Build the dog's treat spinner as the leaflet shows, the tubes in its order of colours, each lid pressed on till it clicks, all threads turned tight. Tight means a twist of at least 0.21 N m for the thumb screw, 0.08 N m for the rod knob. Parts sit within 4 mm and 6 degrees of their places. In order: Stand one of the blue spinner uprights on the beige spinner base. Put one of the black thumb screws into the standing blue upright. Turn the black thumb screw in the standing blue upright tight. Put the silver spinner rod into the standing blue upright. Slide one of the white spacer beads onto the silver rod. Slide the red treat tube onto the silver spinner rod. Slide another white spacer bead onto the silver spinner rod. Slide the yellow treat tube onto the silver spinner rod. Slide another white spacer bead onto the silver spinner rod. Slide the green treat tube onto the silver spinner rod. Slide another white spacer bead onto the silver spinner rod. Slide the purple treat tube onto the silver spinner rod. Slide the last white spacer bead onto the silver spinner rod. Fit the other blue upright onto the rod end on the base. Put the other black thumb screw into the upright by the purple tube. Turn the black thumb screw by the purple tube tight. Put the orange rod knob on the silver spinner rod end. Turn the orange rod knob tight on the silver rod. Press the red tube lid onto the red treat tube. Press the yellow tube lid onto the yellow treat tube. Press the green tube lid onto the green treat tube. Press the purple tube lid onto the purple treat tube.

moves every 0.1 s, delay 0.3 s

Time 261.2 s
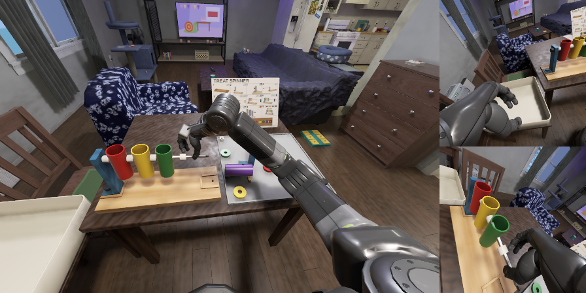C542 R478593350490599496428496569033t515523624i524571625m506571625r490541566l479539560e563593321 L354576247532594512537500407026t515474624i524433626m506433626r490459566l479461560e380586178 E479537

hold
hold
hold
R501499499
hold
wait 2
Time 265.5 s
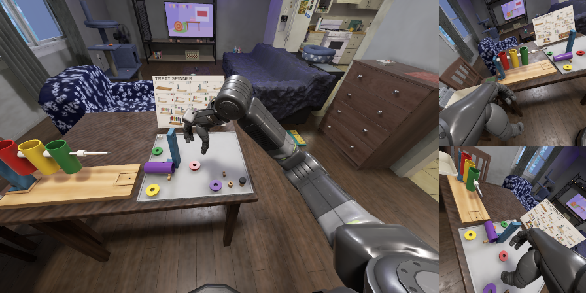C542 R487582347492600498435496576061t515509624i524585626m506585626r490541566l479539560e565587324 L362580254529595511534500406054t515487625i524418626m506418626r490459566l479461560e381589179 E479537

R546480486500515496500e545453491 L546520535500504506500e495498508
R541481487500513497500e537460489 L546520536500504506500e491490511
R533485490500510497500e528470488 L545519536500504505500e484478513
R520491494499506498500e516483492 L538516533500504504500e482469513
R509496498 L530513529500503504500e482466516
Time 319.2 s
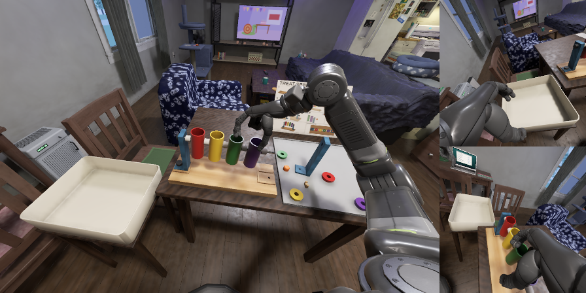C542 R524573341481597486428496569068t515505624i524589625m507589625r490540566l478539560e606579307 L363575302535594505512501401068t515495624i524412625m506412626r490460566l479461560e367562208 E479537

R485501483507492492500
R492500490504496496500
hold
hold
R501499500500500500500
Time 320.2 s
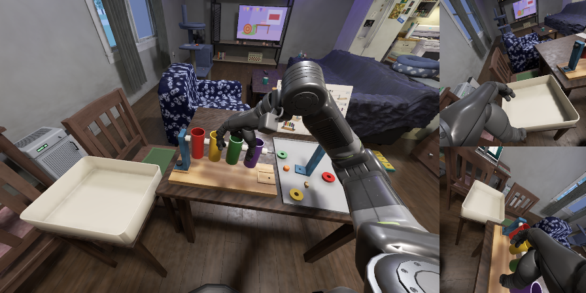C542 R514574332500600500417500555068t515505624i524589625m507589625r490540566l478539560e594576317 L363575302535594505512501401068t515495624i524412625m506412626r490460566l479461560e367562208 E479537

Rt500486499i493514499m499460463
Rt500487498i493511498m501473458
Rm501488473
hold
Ri500501500m500499493
hold
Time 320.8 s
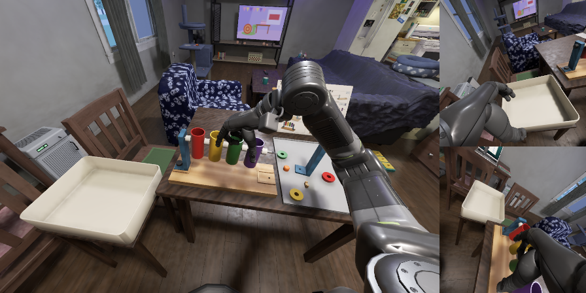C542 R514574332500600500417500556069t515491624i517604624m505547589r490540566l478539560e594576317 L363575302535594505512501401068t515495624i524412625m506412626r490460566l479461560e367562208 E479537

hold
hold
B501498500
B502490500
B504479500
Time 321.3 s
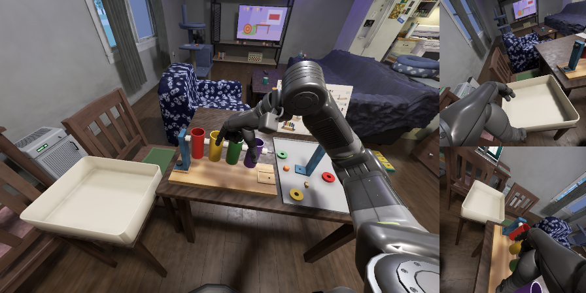C542 R514574332500600500417500556072t515488623i515606624m506544574r490540566l478539560e594576317 L363575302535594505512501401068t515495624i524412625m506412626r490460566l479461560e367562208 E479537

B506468500
B509458500
B510449500
B512442500
B513437500
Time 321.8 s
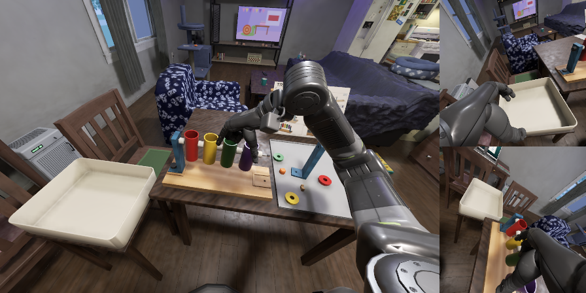C541 R515574332500600500417500556072t515488623i515606624m506544574r490540566l478539560e594577316 L364575303535594505512501401068t515495624i524412625m506412626r490460566l479461560e366562208 E479537

B514434500
B514433500
B514433500
B513434500
B512438500
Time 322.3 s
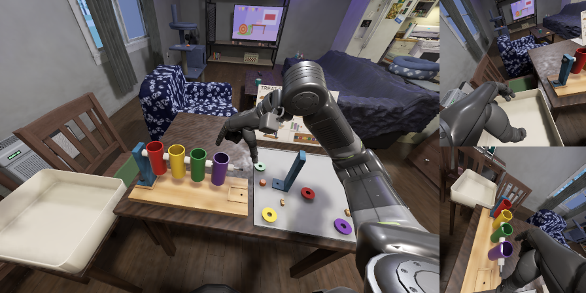C542 R514574332500600500417500556072t515488623i515606624m506544574r490540566l478539560e591576315 L363575302535594505512501401068t515495624i524412625m506412626r490460566l479461560e364562206 E479537

B511444500
B510453500
B508461500
B506471500
B504483500
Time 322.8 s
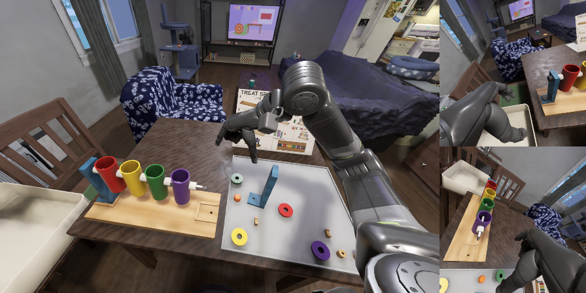C542 R514574332500600500417500556072t515488623i515606624m506544574r490540566l478539560e591576315 L362575302534594504512500401068t515495624i524412625m506412626r490460566l479461560e363562206 E479537

hold
hold
hold
hold
hold
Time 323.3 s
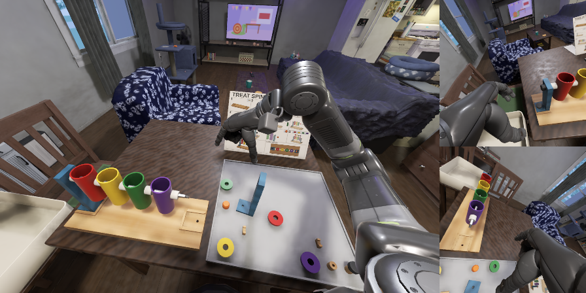C542 R513574331500600500417500555072t515488623i515606624m506544574r490540566l478539560e593576317 L362575302534594504512500401068t515495624i524412625m506412626r490460566l479461560e366562207 E479537

hold
hold
hold
hold
hold
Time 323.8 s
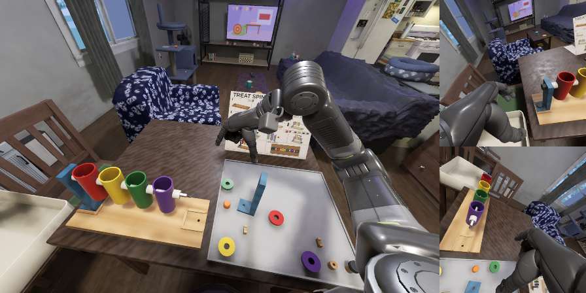C542 R514574332500600500417500556072t515488623i515606624m506544574r490540566l478539560e594576317 L363575302535594505512501401068t515495624i524412625m506412626r490460566l479461560e366562208 E479537

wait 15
R503500499500495500500t500508502i500492502
R505501498500490500500t500514502i500486502
R508502497500485500500t500515501i500484501
R510503496500482500500t500505500i500497500
R510503496500481501500t500504500i500496500m500499499r500500499l501500499
R510504497500480500500t500501500i500498500m500499500r500501500l501500500
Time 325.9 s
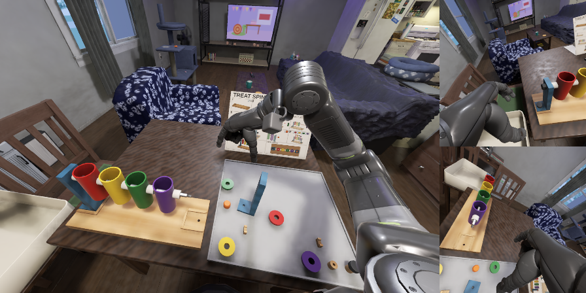C542 R515575332500600500414500550061t515495625i515598626m506544574r490540566l478539560e595577316 L363575302535594505512501401068t515495624i524412625m506412626r490460566l479461560e367562208 E479537

R510504497500480500500i500498500r500501500
R510503497500480500500t500507500i500494500m500500499r500500499l500500499
R509503496500480500500t500500499i500499500m500500501r500499500l500500501
R509503496500480500500t500501500i500498500l500500501
R509504496500480500500i500503500r500500501l500500501
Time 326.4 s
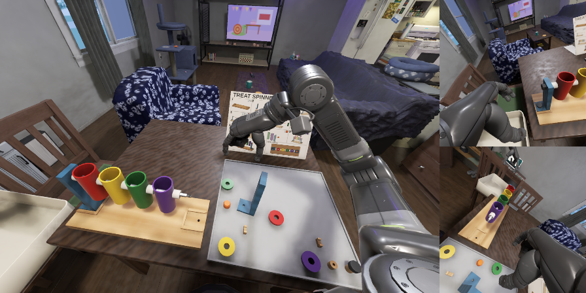C542 R519577330500600500402500520047t515503625i515589626m506543574r490541566l479539559e599579313 L363575302535594505512501401068t515495624i524412625m506412626r490460566l479461560e367562208 E479537

R510504496500480500500
R510503496500480500500e501499500
R510503496500480500500e503493500
R510503497500481500500e503494500
R509503497500481500500e502494501
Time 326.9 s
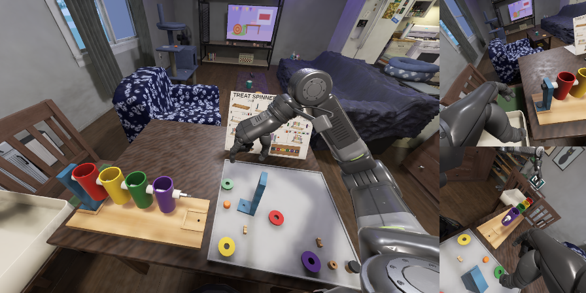C542 R523579328500600500401500486045t515506625i515588626m506543575r490540566l479539560e599581312 L363575302535594505512501401068t515495624i524412625m506412626r490460566l479461560e367562208 E479537

R509504496500480500500e502492501
R510503496500480499500e503489502
R510503496500480499500e503489502
R510503496499480500500e502490502
R509503496499480500500e501490502
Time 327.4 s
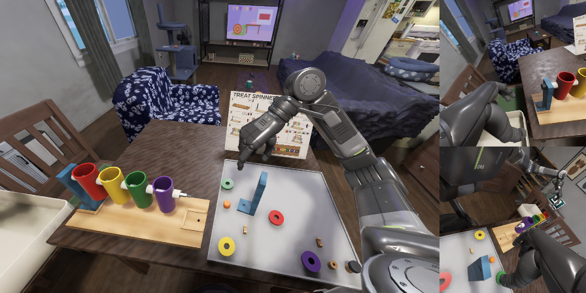C542 R527581327499600500412500453045t515506625i515589626m506543575r490540566l479539560e601578312 L363575302535594505512501401068t515495624i524412625m506412626r490460566l479461560e367562208 E479537

R509503497500480500500e501490502
R510504497500480500500e500491503
R510503496500481500500e500491503
R509503496500481500500e499491503
R509503496500481500500e499490503
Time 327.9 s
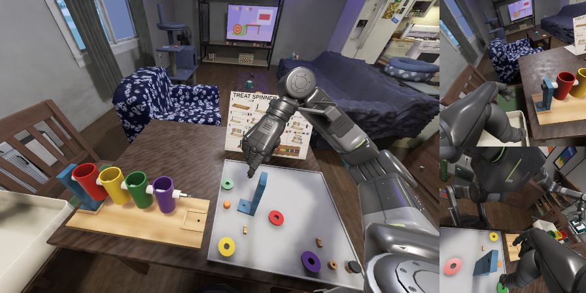C542 R532583325500600500433500426045t515506625i515589626m506543575r490540566l479539560e602573313 L363575302535594505512501401068t515495624i524412625m506412626r490460566l479461560e367562208 E479537

R508503497500483500500e500490502
R507502497500487500500e500491502
R504500498500492500500e500494501
hold
hold
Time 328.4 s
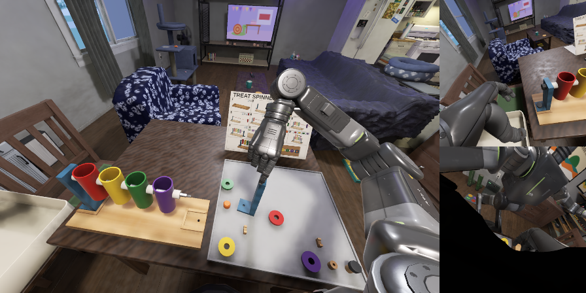C542 R536585324500600500460500408045t515506625i515589626m506543575r490540566l479539560e602568314 L363575302535594505512501401068t515495624i524412625m506412626r490460566l479461560e367562208 E479537

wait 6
R501499499
hold
hold
R501515498e507498495
R501530497501500500500e512500491
R501534497
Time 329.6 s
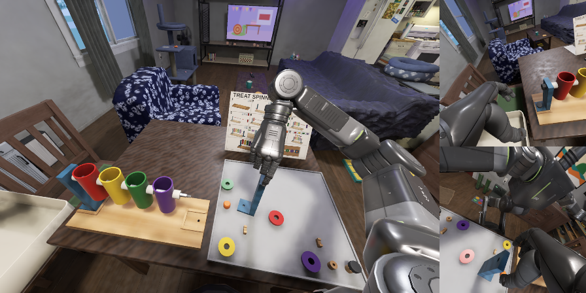C542 R537585323500600500466500406045t515506625i515589626m506543575r490540566l479539560e602567314 L363575302535594505512501401068t515495624i524412625m506412626r490460566l479461560e367562208 E479537

R500524498
R500512499
hold
hold
Rt500501500i500499500
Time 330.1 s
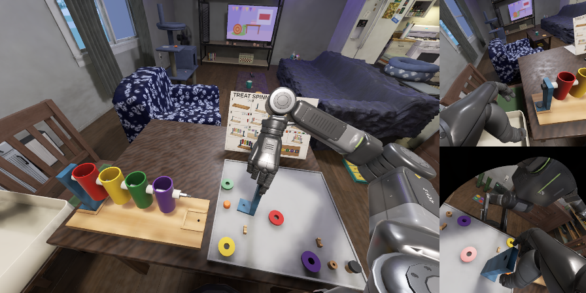C542 R536596322500600500466500406045t515506625i515589626m506543575r490540566l479539560e605568311 L363575302535594505512501401068t515495624i524412625m506412626r490460566l479461560e367562208 E479537

R501499500t500506500i500493500
Rt500510500i500489500
Rt500510500i500489500
Rt500509500i500489500
Rt500508500i500494500
Rt500501499i500495499m500500499r500500499l500500499
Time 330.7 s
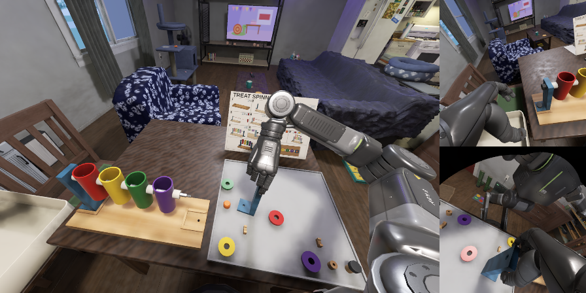C542 R537597323500600500466500406034t515513625i515580626m506543575r490540566l479539560e605568311 L363575302535594505512501401068t515495624i524412625m506412626r490460566l479461560e367562208 E479537

Rt501510498i501487497m500500497r500500497l501500498
Rt501518496i502480495l501500497
Rt501521496i502481495m501500497r500500497
Rt501524495i502479495m501500497r500500497l501500497
Ri502478495m500500497r500500497
Rm500500497r500500497l501500498
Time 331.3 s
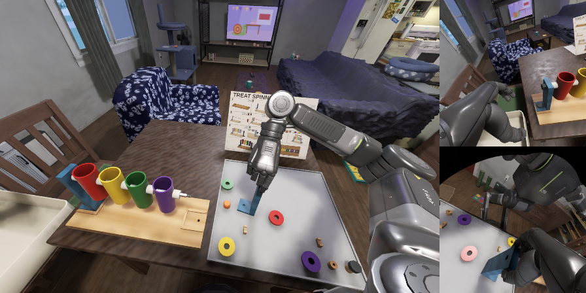C542 R537597323500600500466500406029t515515624i515574625m506543572r490540564l479539558e605568311 L363575302535594505512501401068t515495624i524412625m506412626r490460566l479461560e367562208 E479537

Rm500500497r500500497l500500498
hold
Rt502522496m500500497r500501497l500501498
R501494499
R500486499
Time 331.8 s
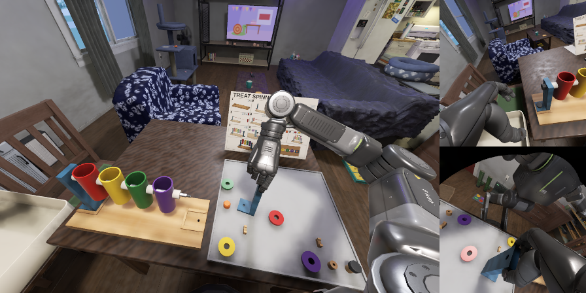C542 R537597323500600500466500406028t515516624i514575625m507543567r490540559l479539554e605568311 L363575302535594505512501401068t515495624i524412625m506412626r490460566l479461560e367562208 E479537

R500476499t501522496m500501498r499501499l500501499
R501468499
R501466499
R501470499m500501499r500502499l500501499e495487506
R501480499e497488504
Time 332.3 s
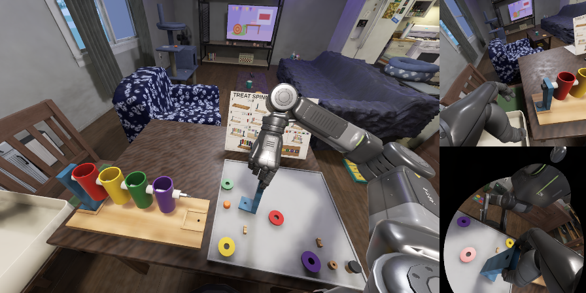C542 R536591322500600500467500406029t515516624i514575625m506544564r490541557l479541552e604567312 L363575302535594505512501401068t515495624i524412625m506412626r490460566l479461560e367562208 E479537

R501490500e500492501
hold
hold
hold
B500500499
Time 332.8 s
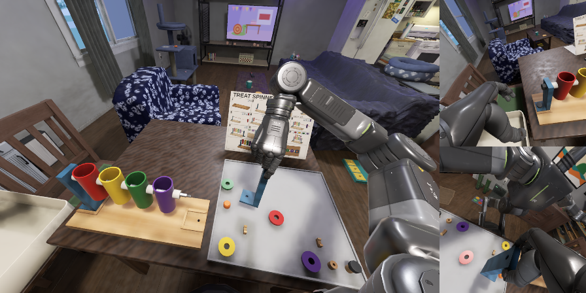C542 R537581323500600500467500406029t515516624i514575625m506545563r490543556l478542551e603562314 L363575302535594505512501401068t515495624i524412625m506412626r490460566l479461560e367562208 E479537

Rt500522496i504478495 B498504492
B494510479
B489517464
B485523451
B482529440
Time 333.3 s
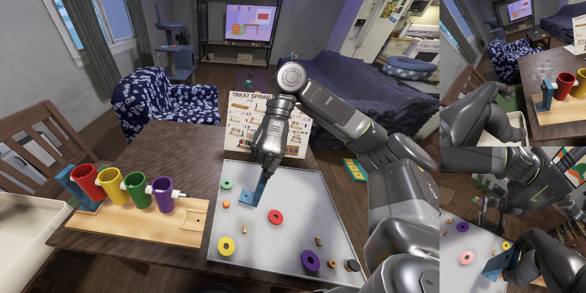C542 R536581322500600500466500406029t515516624i515575625m506545563r490543556l478542551e602562315 L363575302534594504512500401068t515495624i524412625m506412626r490460566l479461560e367562206 E479537

B480533432
B478536426
B478536425
B479535425
Rt503522496 B480533430
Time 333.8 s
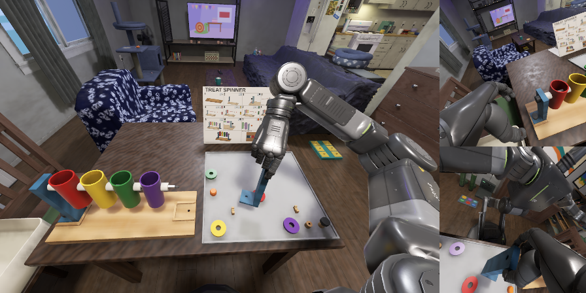C542 R537581323500600500466500406029t514516624i516575625m506545563r490543556l478542551e601562318 L363575302535594505512501401068t515495624i524412625m506412626r490460566l479461560e368562206 E479537

B482529439
B485524451
B489517463
B494510478
hold
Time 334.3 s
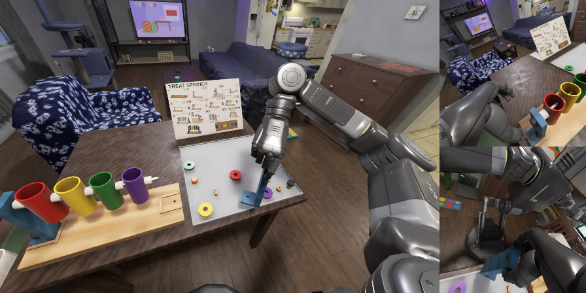C541 R537581323500600501466501406029t514516624i516575625m506545563r490543556l478542551e602562318 L363575302535594505512501401068t515495624i524412625m506412626r490460566l479461560e368562207 E479537

R502500502
hold
hold
Rt503523496i501478495
hold
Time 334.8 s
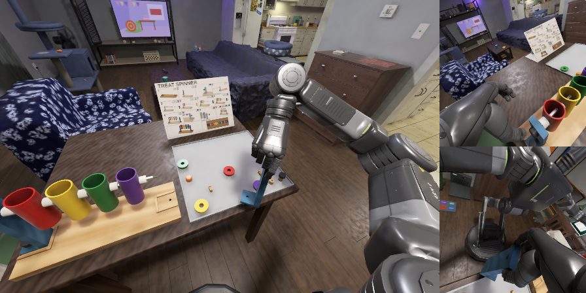C542 R537581323500600500466500406029t515516624i516575625m506545563r490543556l478542551e603562314 L363575302535594504512500401068t515495624i524412625m506412626r490460566l479461560e367562208 E479537

hold
hold
R499499500500505500500 L514496502500503502500t500499500i500501500m500501500
R497498501500510500500 L529494503500507504500
R495498502500515500500 L545491506500511506500
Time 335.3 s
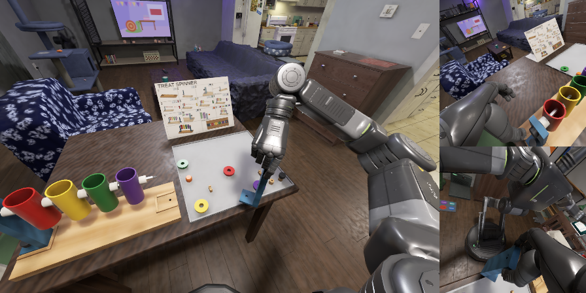C542 R537581323500600500466500406029t516516624i514575625m506545563r490543556l478542551e603562314 L363575302535594505512501401068t515495624i524412625m506412626r490460566l479461560e367562208 E479537

R494498503500518501500 L553490507500513506500
R493499503500520501500 L559490508500514507500
R493498503500520500500 L559492508500514507500
R493498503500520500500 L558498507501514507500
R493498503501520500500 L553507506500513506500
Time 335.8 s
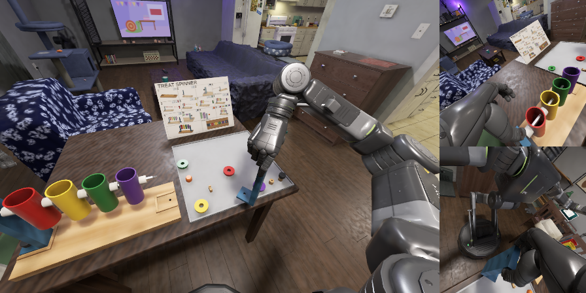C542 R534581324500600500447500415029t516516624i514575625m506545563r490543556l478542551e604562313 L380572305527596500496501400067t515494624i524412625m506413626r490460566l479461560e367563211 E479537

R492498503501520500500t500522496 L535519504500508504500e502506510
R492498502500520501500 L515525501500503502500e500505496
R492498502500520501500 L502519499
R492498502500521500500 L500508498
R492497502501520500500
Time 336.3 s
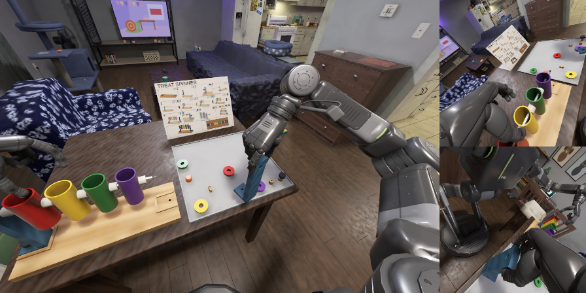C542 R530581326501600500422501438029t516516624i514575625m506545563r490543556l478542551e608561309 L403576308517598496477500403067t515494624i524412625m506413626r490460566l479461560e367565221 E479537

R492498503501520501500 L500499499
R493498503500520501500
R492498503500520500500e507495494
R492498503500520500500
R491498503500520500500
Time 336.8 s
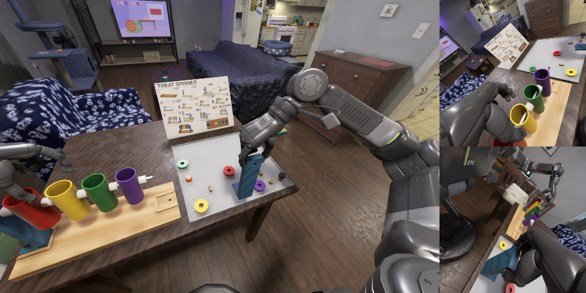C542 R526580327500600500405500469029t515516624i514575625m506545563r490543556l478542551e611560306 L403580308517599496477500403067t515494624i524412625m506413626r490460566l479461560e367566219 E479537

R491498503500520500500
R490498503501520500500
R490498503501520501500
R490498504500520501500
R489497504500520500500
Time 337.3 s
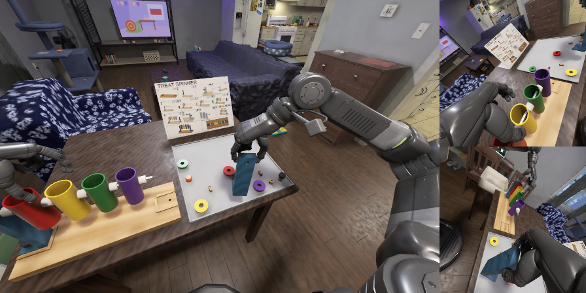C542 R522580329500600500400501503029t515516624i514575625m506545563r490543556l478542551e613558305 L403580308517599496477500403067t515494624i524412625m506413626r490460566l479461560e367566219 E479537

R488497504500520500500
R487497504501521500500
R486498505500521500500
R484498506500520500500
R483498506500520500500
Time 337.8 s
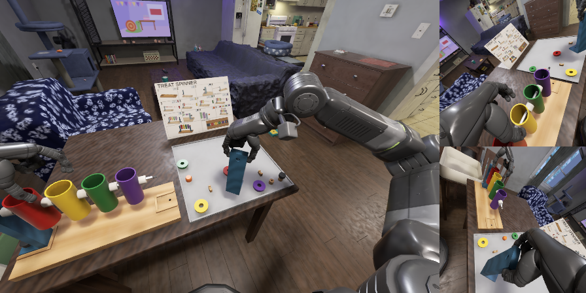C542 R516579332500600500407500537029t515516624i514575625m506545563r490543556l478542551e611558307 L403580308517599496477500403067t515494624i524412625m506413626r490460566l479461560e367566219 E479537

R479497507501520500500e475494520
R474497509501520500500
R464497511500520500500
R453500511500520500500
R446505506500519500500
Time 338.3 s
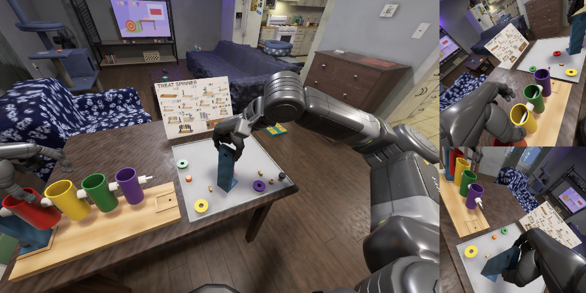C542 R507579335500600500425500566029t515516624i514575625m506545563r490543556l478542551e602557315 L403580308517599496477500403067t515494624i524412625m506413626r490460566l479461560e367566219 E479537

R444511499501517500500
R447517490501515499500
R451520484501512500500
R459520483500510500500e448504505
R468516486500508500500
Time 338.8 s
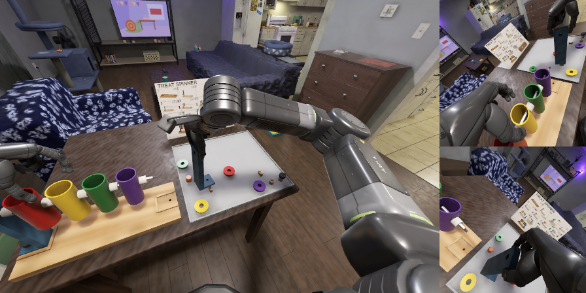C542 R483582339500600500450500586029t515516624i514575625m506545563r490543556l478542551e574555329 L403580308517599496477500403067t515494624i524412625m506413626r490460566l479461560e368566219 E479537

R483509492
R495503496t500522495i504477494
R501499499
hold
hold
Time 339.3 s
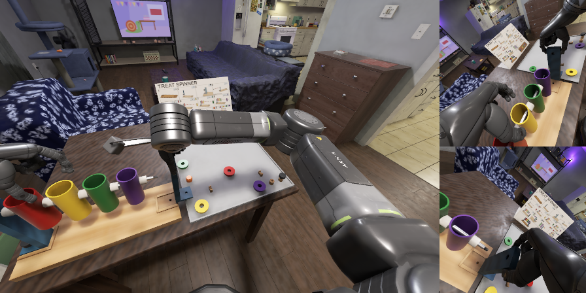C542 R467590333501600500462501593029t515516624i514575625m506545563r490543556l478542551e551557332 L403580308517598496478500403067t515494624i524412625m506413626r490460566l479461560e368566219 E479537

hold
hold
Rt503522496
hold
hold
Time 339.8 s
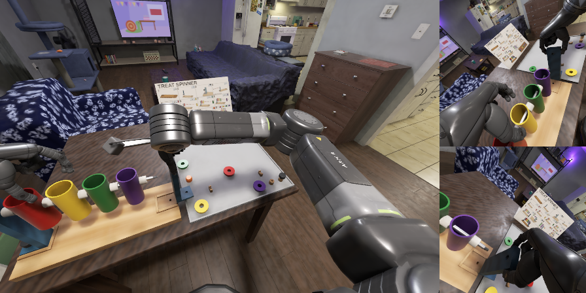C542 R467590333501600500462501592029t513516624i517574625m506545563r490543556l478542551e551558332 L403580308517598496477500403067t515494624i524412625m506413626r490460566l479461560e368566219 E479537

Rt504523496i501478495
R501499499500501500500 L501501499
R499502498501504500500 L502512499
R497504497501507500500 L502524499500501500500
R498504497501506501500 L502526499
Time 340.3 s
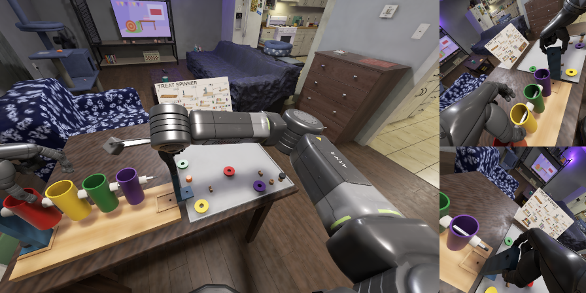C542 R467590333501600500462501592029t514516624i516574625m506545563r490543556l478542551e551558332 L403580308517598496477500403067t515494624i524412625m506413626r490460566l479461560e368566219 E479537

L501520500
L502510500
hold
hold
Lt500497500i500503500m500503500
